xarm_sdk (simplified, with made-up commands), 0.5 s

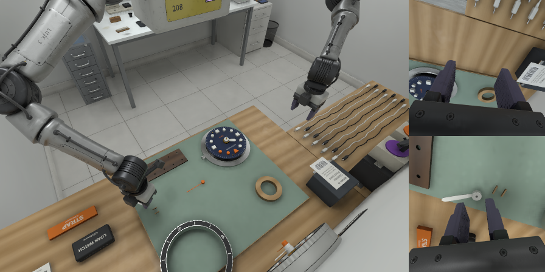R 382 -399 67, 0 0 -100, 85 53 0, 28. L 451 248 191, 0 1 -100, 100 9 0, 60. Base. Camera 736 -409 756, -52 37 -77, 56 83 2
right.set_servo_cartesian([382.1, -399.5, 66.9, -179.8, 0.0, 121.9])
right.set_gripper_position(249)
left.set_servo_cartesian([450.6, 247.6, 191.1, -179.9, -0.3, 95.0])
left.set_gripper_position(543)
base.move(0.0, 0.0, 0.0)

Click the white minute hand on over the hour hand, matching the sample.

right.set_servo_cartesian([381.4, -398.4, 48.5, -179.7, 0.1, 121.9])
left.set_servo_cartesian([450.5, 247.7, 191.0, -179.9, -0.3, 95.0])
